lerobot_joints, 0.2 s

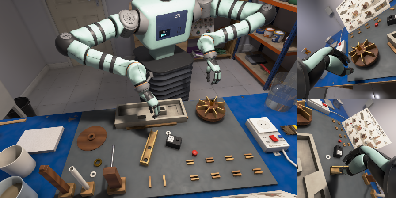R joints 52 87 -67 130 55 -58 83, 429 -279 133, 0 0 -100, 98 18 0, 16, tips 12 25 105, 17 54 106, 3 53 105. L joints 85 48 -98 140 62 -107 160, 372 82 142, 8 -12 -99, -99 -8 -7, 16, tips 13 -25 105, 18 -54 105, 4 -53 105. Torso joints 253. Base. Camera 887 -469 650, -71 27 -66, 41 91 -7
{"right_j1.pos": 51.7, "right_j2.pos": 86.8, "right_j3.pos": -66.5, "right_j4.pos": 130.2, "right_j5.pos": 54.8, "right_j6.pos": -58.0, "right_j7.pos": 82.7, "right_grip.pos": 20, "right_thumb_x.pos": 12.4, "right_thumb_y.pos": 24.8, "right_thumb_z.pos": 104.7, "right_index_x.pos": 17.4, "right_index_y.pos": 53.9, "right_index_z.pos": 105.5, "right_middle_x.pos": 3.2, "right_middle_y.pos": 53.4, "right_middle_z.pos": 105.2, "left_j1.pos": 85.3, "left_j2.pos": 48.5, "left_j3.pos": -98.3, "left_j4.pos": 139.7, "left_j5.pos": 61.9, "left_j6.pos": -107.1, "left_j7.pos": 160.3, "left_grip.pos": 20, "left_thumb_x.pos": 12.7, "left_thumb_y.pos": -25.1, "left_thumb_z.pos": 104.8, "left_index_x.pos": 18.0, "left_index_y.pos": -53.8, "left_index_z.pos": 104.9, "left_middle_x.pos": 3.6, "left_middle_y.pos": -53.4, "left_middle_z.pos": 105.2, "t1.pos": 253.2, "forward.pos": 0.0, "left.pos": 0.0, "turn_left.pos": 0.0}

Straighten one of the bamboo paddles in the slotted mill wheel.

{"right_j1.pos": 51.8, "right_j2.pos": 86.8, "right_j3.pos": -66.5, "right_j4.pos": 130.3, "right_j5.pos": 54.9, "right_j6.pos": -58.2, "right_j7.pos": 82.8, "right_grip.pos": 21, "right_thumb_x.pos": 12.4, "right_thumb_y.pos": 24.5, "right_thumb_z.pos": 104.8, "right_index_x.pos": 17.3, "right_index_y.pos": 53.3, "right_index_z.pos": 105.5, "right_middle_x.pos": 3.3, "right_middle_y.pos": 53.5, "right_middle_z.pos": 105.1, "left_j1.pos": 72.4, "left_j2.pos": 56.1, "left_j3.pos": -92.9, "left_j4.pos": 140.3, "left_j5.pos": 42.0, "left_j6.pos": -95.8, "left_j7.pos": 158.9, "left_grip.pos": 20, "left_thumb_x.pos": 12.7, "left_thumb_y.pos": -24.4, "left_thumb_z.pos": 104.0, "left_index_x.pos": 18.0, "left_index_y.pos": -53.8, "left_index_z.pos": 104.9, "left_middle_x.pos": 3.6, "left_middle_y.pos": -52.7, "left_middle_z.pos": 105.2, "t1.pos": 252.8, "forward.pos": 0.0, "left.pos": -0.1, "turn_left.pos": 0.0}
